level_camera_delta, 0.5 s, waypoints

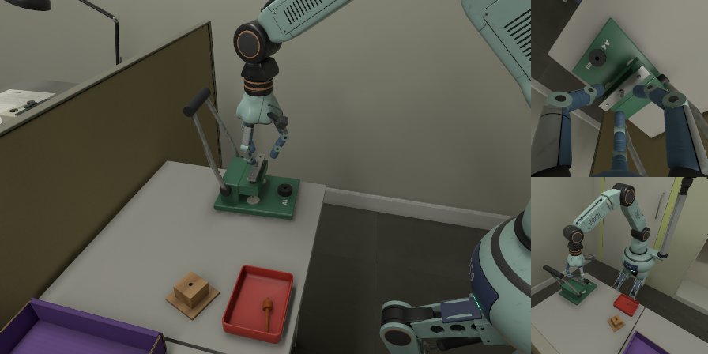R -15 426 714, -1 100 0, -100 -1 -4, 47, tips 0 -34 147, 26 15 146, -27 15 146. Base. Camera 557, 0 57 82, 100 0 0

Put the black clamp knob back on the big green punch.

R548502490501369499502t500500500i502501500m498501500 B500500500
